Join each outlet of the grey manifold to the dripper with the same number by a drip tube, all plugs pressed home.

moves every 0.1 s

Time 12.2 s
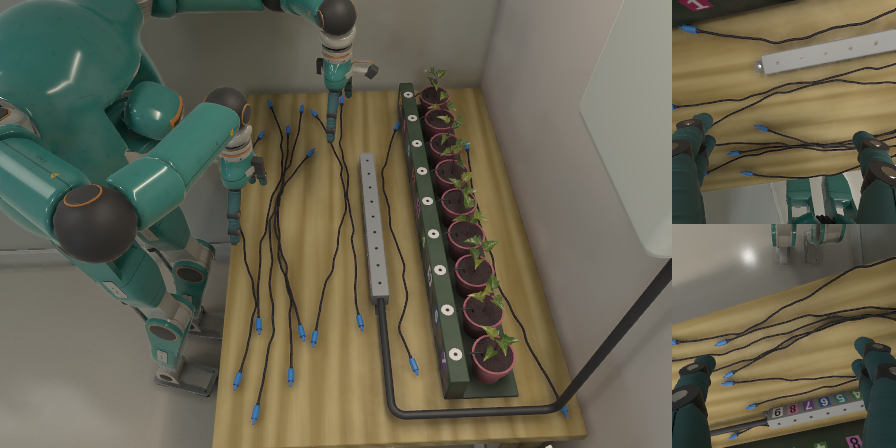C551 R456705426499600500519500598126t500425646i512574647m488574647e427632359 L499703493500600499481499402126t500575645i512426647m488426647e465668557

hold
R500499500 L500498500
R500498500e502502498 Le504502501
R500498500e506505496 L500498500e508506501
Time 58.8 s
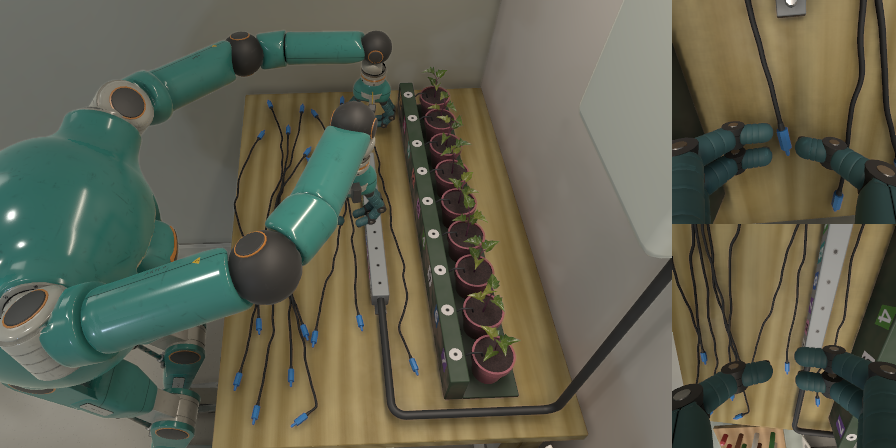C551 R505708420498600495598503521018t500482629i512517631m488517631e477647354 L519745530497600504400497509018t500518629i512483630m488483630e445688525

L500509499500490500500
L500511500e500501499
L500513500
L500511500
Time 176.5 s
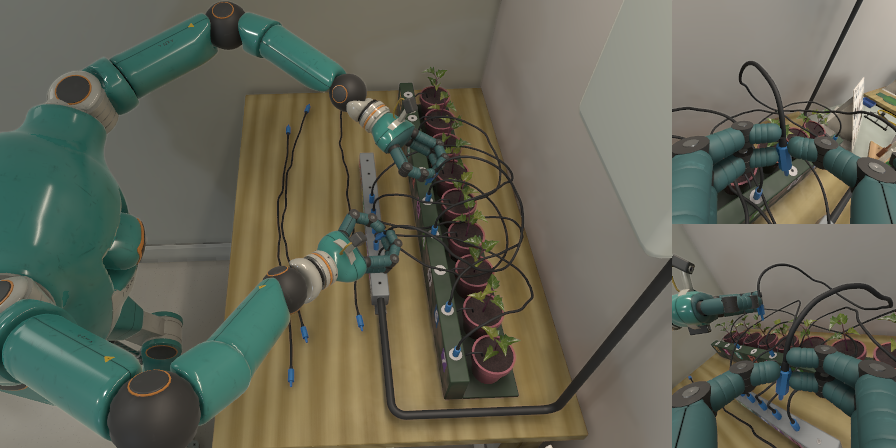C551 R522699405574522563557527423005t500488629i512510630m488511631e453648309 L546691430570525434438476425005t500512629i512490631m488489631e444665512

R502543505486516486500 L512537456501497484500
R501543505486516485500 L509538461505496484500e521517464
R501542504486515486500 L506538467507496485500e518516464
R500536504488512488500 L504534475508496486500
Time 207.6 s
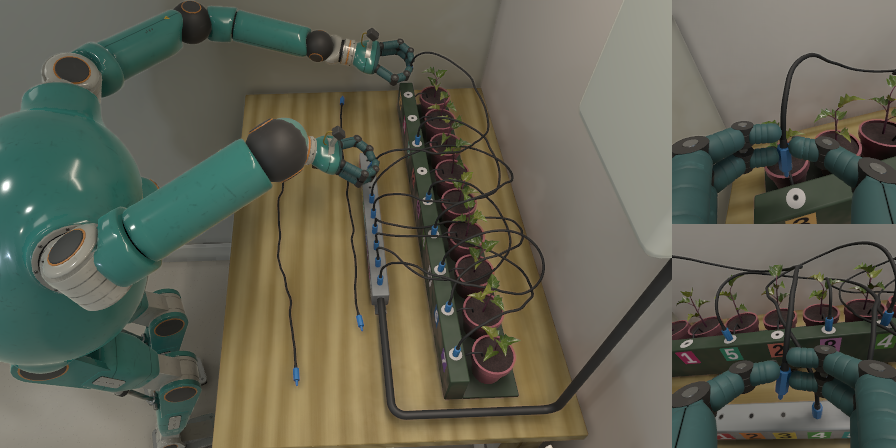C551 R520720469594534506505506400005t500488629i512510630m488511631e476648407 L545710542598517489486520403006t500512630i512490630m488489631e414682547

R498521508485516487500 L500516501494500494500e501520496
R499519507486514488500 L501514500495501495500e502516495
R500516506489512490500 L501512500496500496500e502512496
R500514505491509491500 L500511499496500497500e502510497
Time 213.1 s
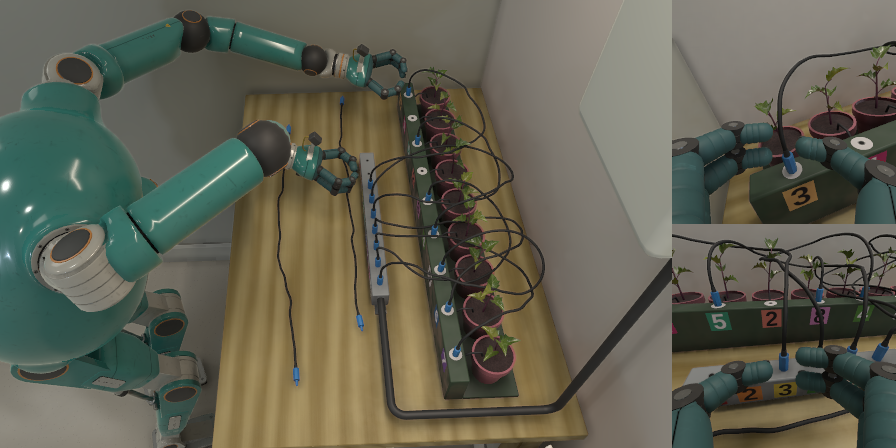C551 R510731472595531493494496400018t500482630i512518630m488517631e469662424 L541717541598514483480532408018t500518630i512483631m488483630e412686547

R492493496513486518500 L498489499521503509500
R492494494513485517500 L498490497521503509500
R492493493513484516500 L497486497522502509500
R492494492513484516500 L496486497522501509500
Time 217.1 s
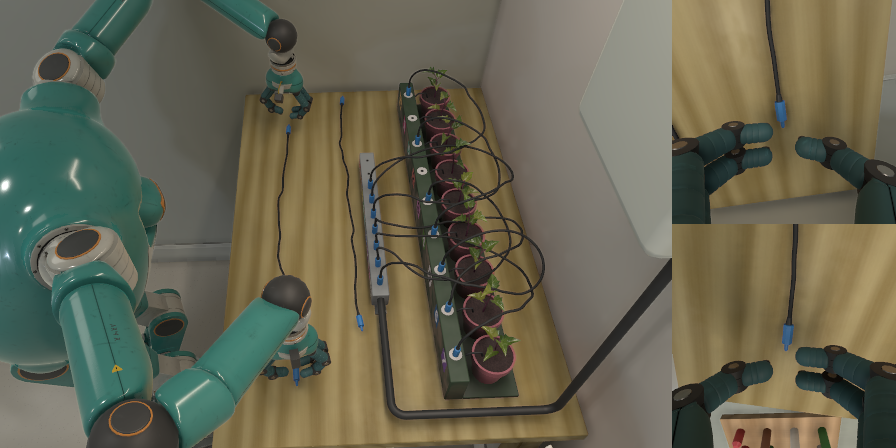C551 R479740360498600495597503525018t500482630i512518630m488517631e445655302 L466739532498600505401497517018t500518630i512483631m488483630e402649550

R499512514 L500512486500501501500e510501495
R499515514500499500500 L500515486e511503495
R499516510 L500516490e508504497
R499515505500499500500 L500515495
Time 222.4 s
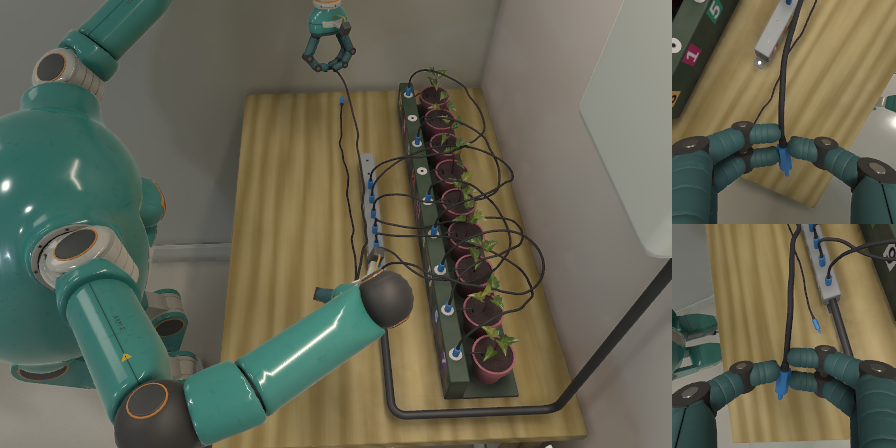C551 R505703375480584550594531485005t500488629i512510630m488511631e452652307 L495696523502597475415489449005t500512629i512490630m488489631e419642534

R528463527518517508500e510493510 L523465487493482497500
R528464532518517507500 L521468485493484496500
R528468536518518507500 L519473483494486495500
R528471540518518505500 L517478481494489494500
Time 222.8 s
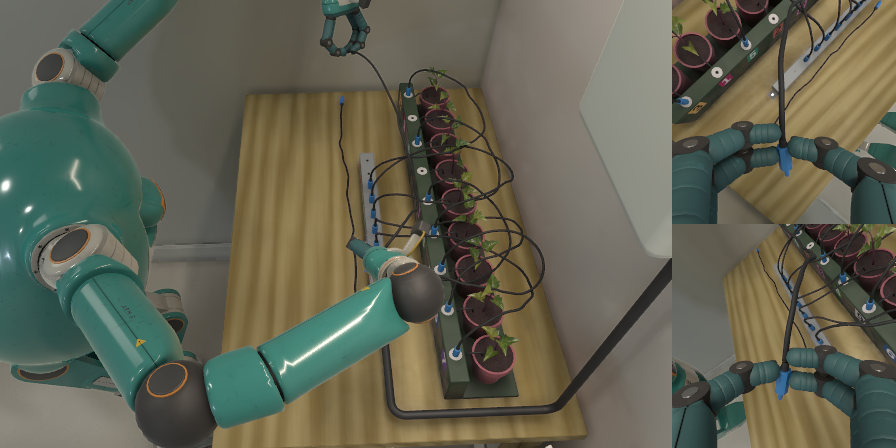C551 R518687390489565575584547472005t500488629i512510630m488511631e458650312 L505682516515593467429487431005t500512629i512490630m488489631e422639529

R527475543517517504500 L516483479494492493500
R525479548516516502500 L514491478494494492500
R525485551515516500500 L512498478494496490500e490495508
R523490553514515498500 L511505478494498488500
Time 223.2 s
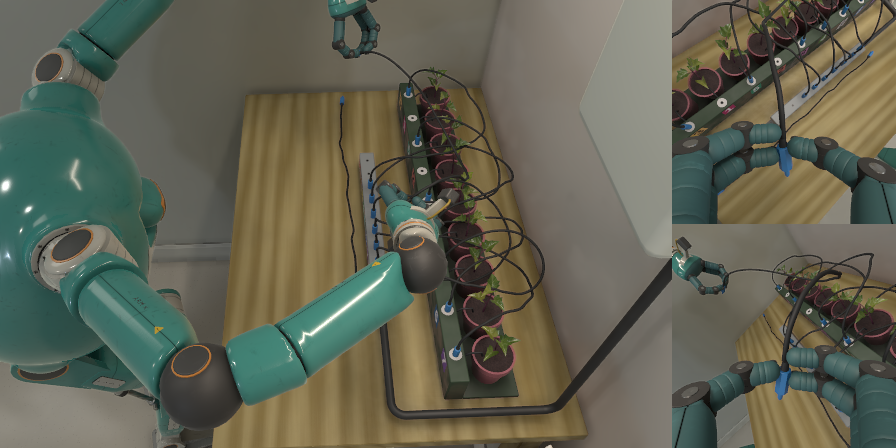C551 R530677410507545589574558465005t500488629i512510630m488511631e464650317 L511678506529588461434488425005t500512629i512490630m488489631e420637530

R522496554513514496500e517500519 L510511477494500487500
R520503556511514493500 L509519477494501486500
R518510556508514491500 L507525478493502485500
R516518556506514489500 L506531479492502483500
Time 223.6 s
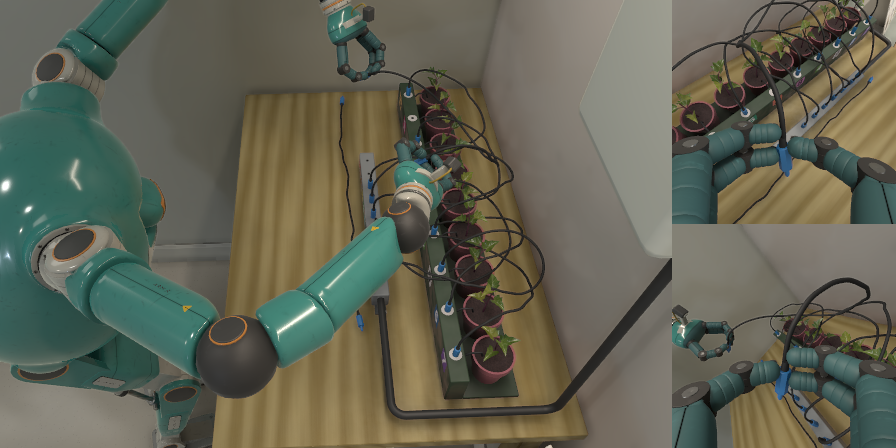C551 R540678434529529591571558459005t500488629i512510630m488511631e472651327 L516685496545576453432495427005t500512629i512490630m488489631e415641537

R514524554503514487500 L505536481492500482500
R511531551498516485500 L504541482492498481500e491527518
R509535548495517483500e523508548 L504543484491496480500
R506536542492517482500e520509553 L502542487492493481500
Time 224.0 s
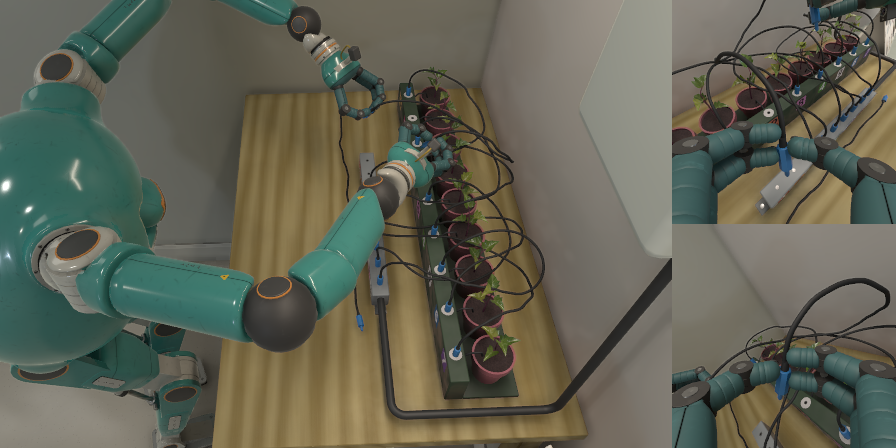C551 R547690456555521581570542442005t500488629i512510630m488511631e483656345 L518702487565554446434505425005t500512629i512489630m488489631e412654545

R504539535489517482500 L501538490493491482500
R501534529488517482500 L501531490493489482500
R500536524487516484500 L500533492494488484500
R500531520486516485500 L500527493495488485500
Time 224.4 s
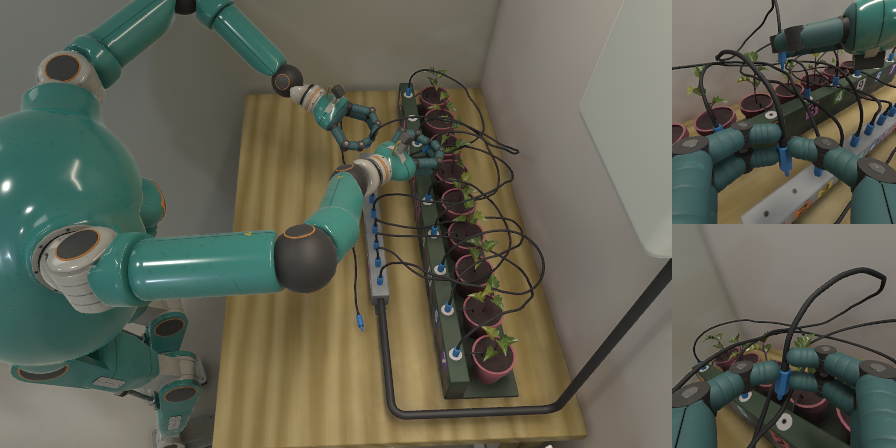C551 R549706469577517561560513421005t500488629i512510630m488511631e488661369 L519717483583530453448512415005t500512629i512489630m488489631e414665546

R500529517487515487500 L500524495495488487500
R499524513489513489500 L500519497496489490500
R499520509490511491500 L500515497497491492500
R500514506493508493500 L500510498498493493500
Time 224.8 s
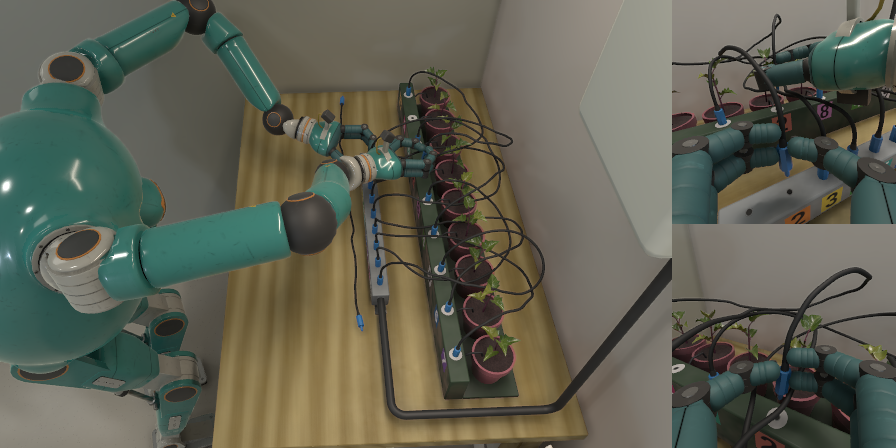C551 R549716475590511542543488411005t500488629i512510630m488511631e487667388 L519726482593513466464514408005t500512629i512489630m488489631e419676544

R500510505495506495500 L500507499499495495500
R499506503 L500504499
R499502501 L500501500500499499500
hold
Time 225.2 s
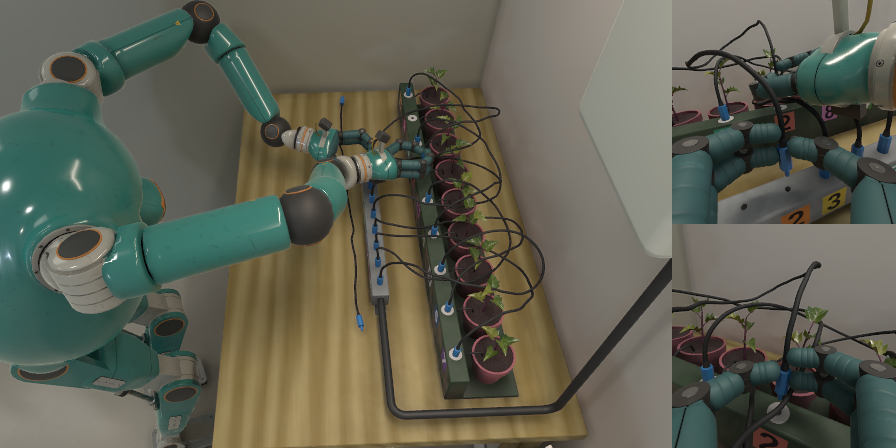C551 R549719476593509537538482409005t500488629i512510630m488511631e486670394 L519727481595508470469514406005t500512629i512489630m488489631e420679542

hold
hold
hold
hold
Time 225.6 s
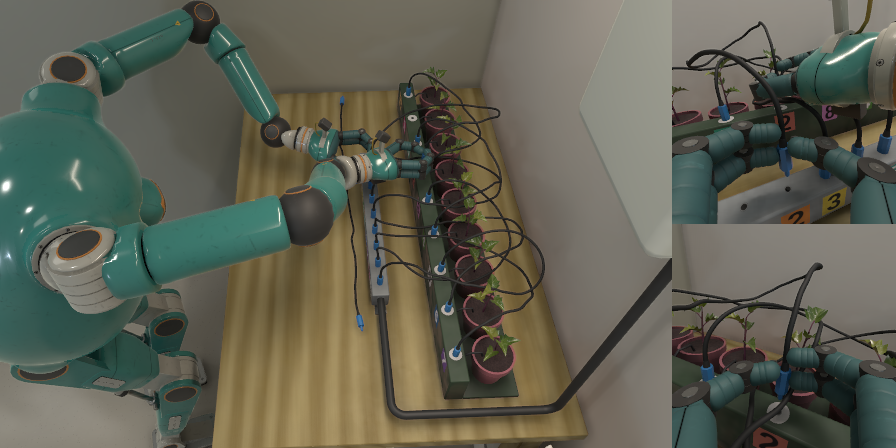C551 R549719476592509537538482409005t500488629i512510630m488511631e486670393 L519727481595508470470514406005t500512629i512489630m488489631e420679542

R499504500499500499500 L499505500500500498500
R498508500 L498510501500500496500
R499510500499500499500 L498511501
R500509500 L500508501
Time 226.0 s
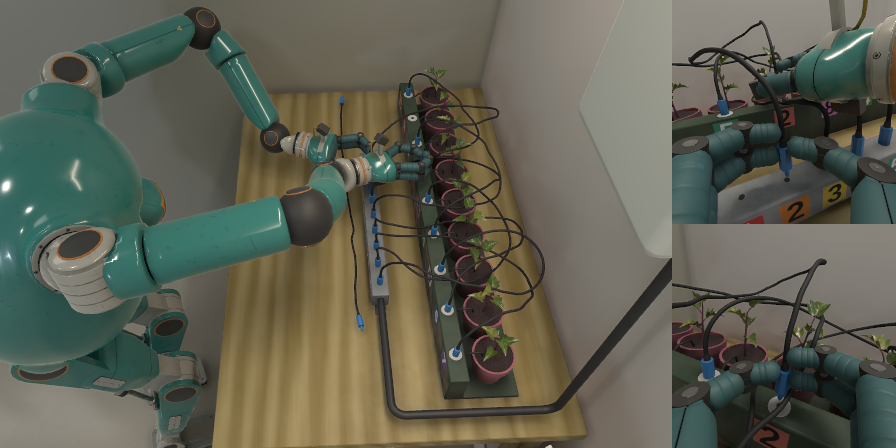C551 R548720476593509537538481409005t500488629i512510630m488511631e486672394 L518730482595505470470515406005t500512629i512489630m488489631e420684542

R500508499 L502506500
R501507500t500507496i500494497m500492496 L502505499t500494496i500505497m500507496
R502506500t500512493i500490495m500488494 L502504499t500489493i500510495m500511494
R501506500t500516489i500487493m500485491 L502504499t500484489i500513492m500515491
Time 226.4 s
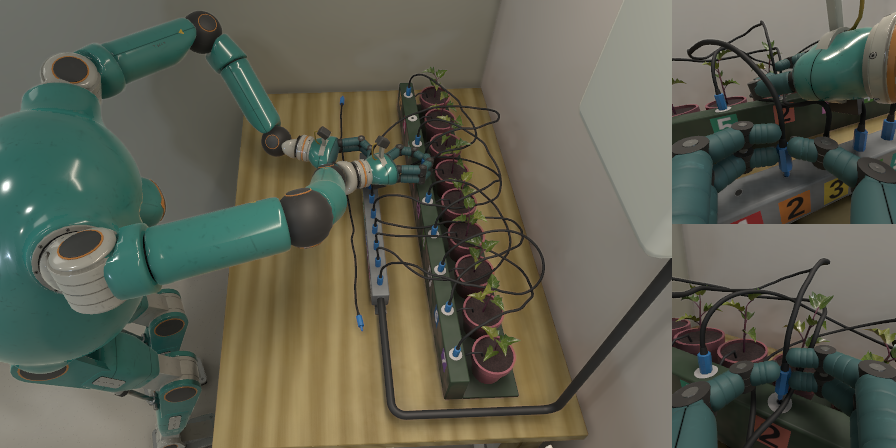C551 R549723476593509537538481409005t500488629i512510630m488510631e486673395 L519733481595505470470515406005t500511629i512490630m488489631e421685541

R499509500 L500507500
R497511499 L498510501
Li500512493
R498510499m500485491
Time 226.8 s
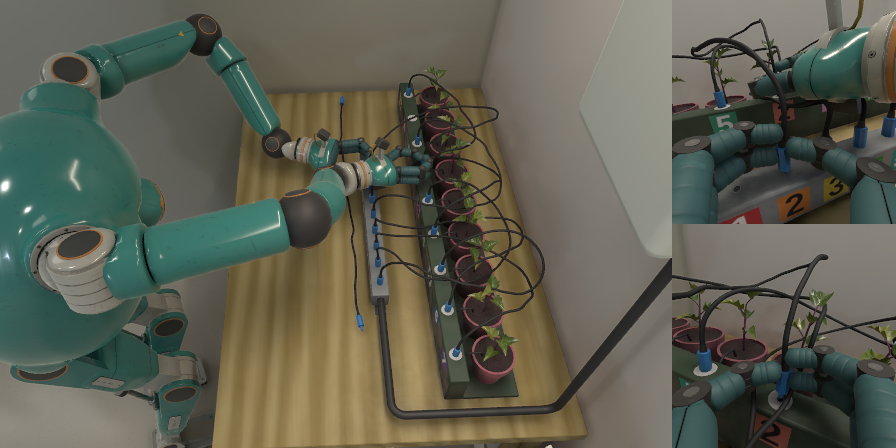C551 R549724476593508536537481409003t500489629i512509630m488510631e486674395 L519734481595504471470516406003t500510628i512491630m488489631e421687541

Lm500516491
hold
R499509499
R499504500
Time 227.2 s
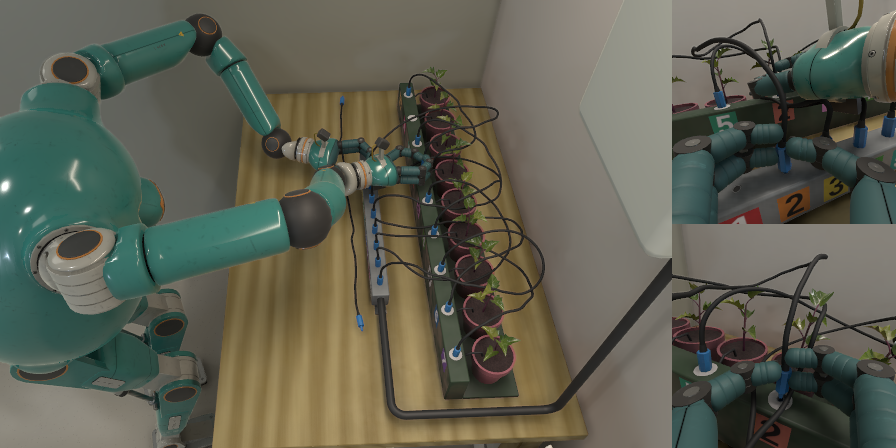C551 R549724476593508536537481409003t500489629i512509630m488510631e486674395 L519734481595504471470516406003t500510628i512491630m488489631e421687541

R500499500
R498498500 L499507501
R497498499
R499501499
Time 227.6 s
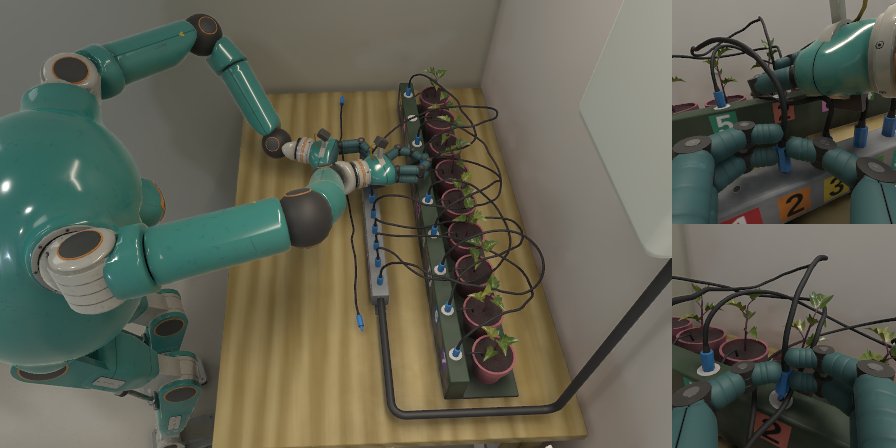C551 R548723476593509537538481409003t500489629i512509630m488510631e486673395 L519734481595504471470516406003t500510628i512491630m488489631e421687541

R501504500
R502506501
R502506501
R500508500
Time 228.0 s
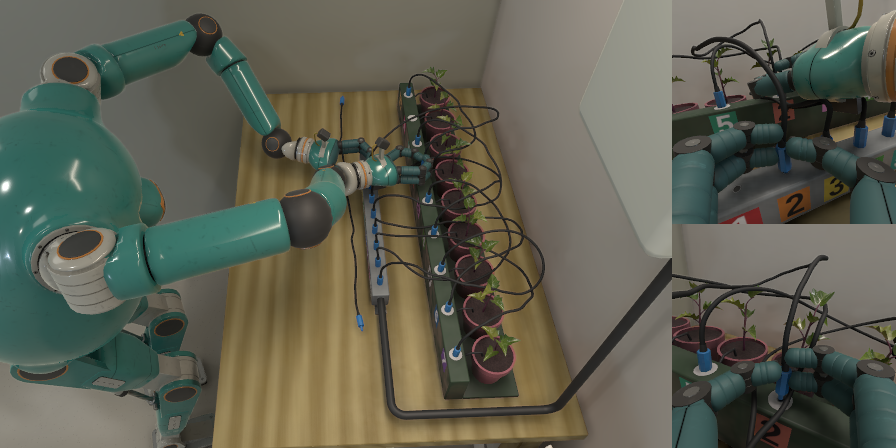C551 R549724476593508536537481409003t500489629i512509630m488510631e486674395 L519734481595504471470516406003t500510628i512491630m488489631e421687541

R498511499
R498511499
hold
R498510500
